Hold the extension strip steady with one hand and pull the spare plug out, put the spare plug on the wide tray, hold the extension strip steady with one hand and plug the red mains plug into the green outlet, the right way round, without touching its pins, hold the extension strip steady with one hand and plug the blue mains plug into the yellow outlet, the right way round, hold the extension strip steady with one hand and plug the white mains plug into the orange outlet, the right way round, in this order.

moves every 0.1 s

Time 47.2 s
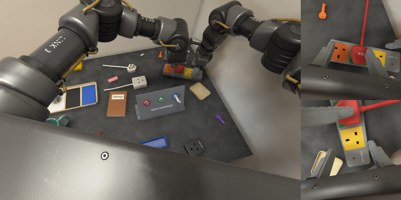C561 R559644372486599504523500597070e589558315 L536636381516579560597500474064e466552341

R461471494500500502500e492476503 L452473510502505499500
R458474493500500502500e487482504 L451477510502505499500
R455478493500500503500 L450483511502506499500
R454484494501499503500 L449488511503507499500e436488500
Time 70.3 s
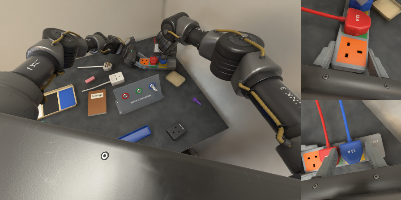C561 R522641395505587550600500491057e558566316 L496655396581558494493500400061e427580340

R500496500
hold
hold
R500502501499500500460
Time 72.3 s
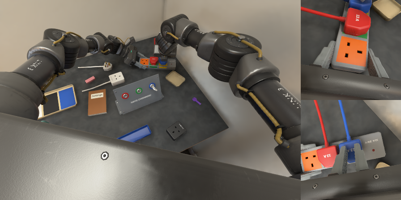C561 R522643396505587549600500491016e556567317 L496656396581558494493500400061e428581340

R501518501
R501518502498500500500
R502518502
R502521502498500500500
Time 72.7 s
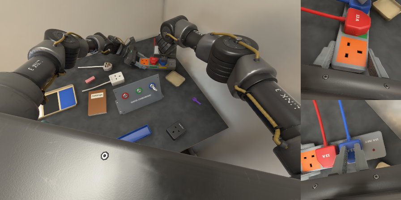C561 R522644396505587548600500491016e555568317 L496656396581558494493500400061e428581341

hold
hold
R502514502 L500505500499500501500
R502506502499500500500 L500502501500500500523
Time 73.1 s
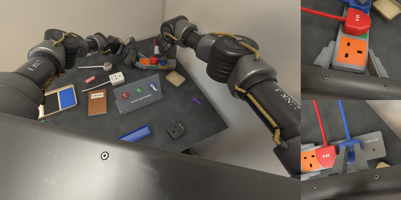C561 R522644396504588548600500491016e555568317 L496655396581558495494500400061e428581341

R501496501 L500501501
R500486501501500500540 L500500501
R499478501501495500540 L500492499
R498477500500490499540 L500485498
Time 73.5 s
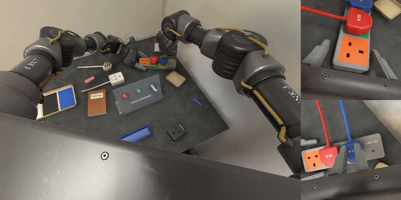C562 R522641394504587549600500492016e559564315 L496655395581558494494500400084e425578339

R498480501498486499540 L500480499
R497485502497483499537 L500479500
R497486503498482499500 L500471501
R497487502498484499500 L500466500
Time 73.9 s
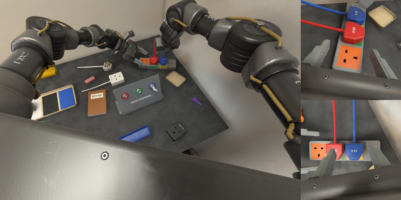C562 R520632395494589546598498517070e562559317 L496645395581558495494500400084e420570340

R499491500499490499500 L500476499
L500491499
hold
L500501501
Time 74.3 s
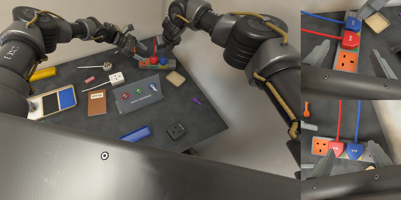C561 R520630396491589544597497526070e563557317 L496638395581558495494500400084e418565341

hold
hold
hold
hold
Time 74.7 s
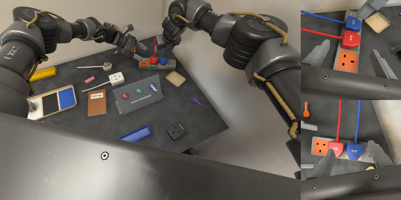C561 R520630396491589544597497526070e563557317 L496638395581558495493500400084e418566341

hold
R499500499
L500500499
hold
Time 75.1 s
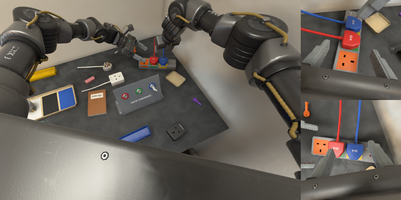C561 R520630395491589544597497526070e563557317 L496639395581558494493500400084e418566341

hold
hold
B500500503
B500500512
B500500525
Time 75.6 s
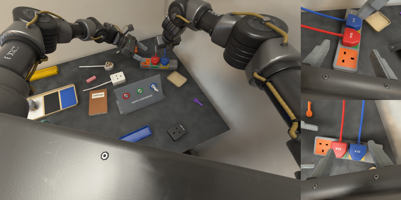C562 R519630395490589544597498526070e564557316 L496639395581558494493500400084e418566342

L497500500 B500500539
R497500500 B500500550
R497500500 B500500561
L499500499 B500500567
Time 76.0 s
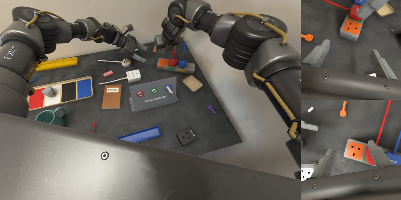C562 R519630395490589544597498526070e563557317 L496639395581558495493500400084e418566341

L499500499 B500500572
R500499499 B500500575
B500500575
B500500571
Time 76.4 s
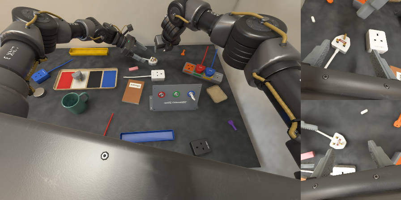C562 R519630395491589544597497526070e565557315 L495639395581558495493500400084e421566343

B500500565
B500500558
B500500549
B500500537
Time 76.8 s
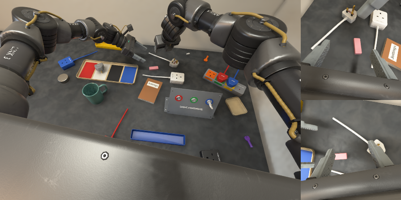C561 R519630395491589544597497526070e564557316 L496639395582558495493500400084e419566342

R502500500 L502500500 B500500525
L503500500 B500500511
R503500500
hold
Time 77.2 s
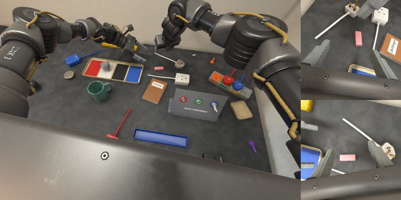C562 R520630395491589544597497526070e563557317 L496639395582558495493500400084e418566341

hold
L500500500
hold
hold
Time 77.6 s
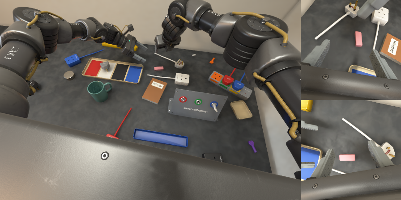C561 R520630395491589544597497526070e563557317 L496639395581558495493500400084e418566341

hold
R509505500503494503500 L497491496496496496484
R517509500507488505500 L492481492492492491500
R522511499508485506500 L489477491491490490500
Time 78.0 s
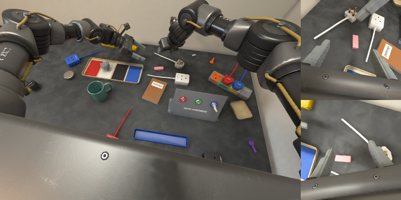C562 R524632395482586548593500536070e573559317 L494634393586551497501493400084e412566339

R522512498508485507500 L491476491491489490500
R521511498508485507500 L490476491491490489500
R521511498508485506500 L489477491491490489500
R521511498508484506500 L489478492490490489500
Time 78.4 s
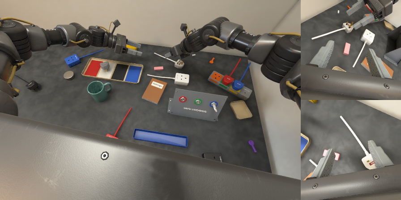C562 R533637395464578551583502556070e593565312 L490624389592538505514478403068e397567333

R521512498508484507500 L490477492490490489500
R521511498508485507500 L490477491491490489500
R521511498508486507500 L490477491491490489500
R521510497508485507500 L489477492491490489500
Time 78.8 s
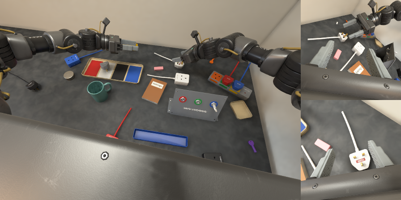C561 R542642394445567550568502573070e605572307 L485614386596524515524462411068e386570326

R520509497508486506500 L489477492491490489500
R514506498505491504500 L488477492491490489500
L489479493491491490500
L493487496495495494500
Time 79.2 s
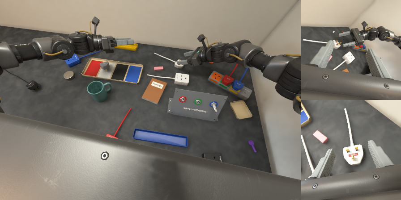C561 R546644393437562547560500580070e608576304 L481605383596513526529447420068e376572318

L497495498
L500500500500500499500
hold
hold
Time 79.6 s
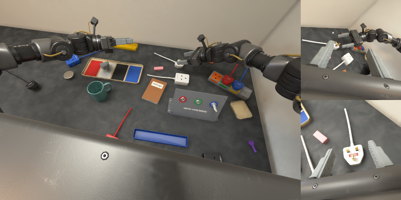C562 R546644393437562547560501580070e608576304 L480605383596512526529447420068e376572317

hold
hold
L500500499
R499499500
hold
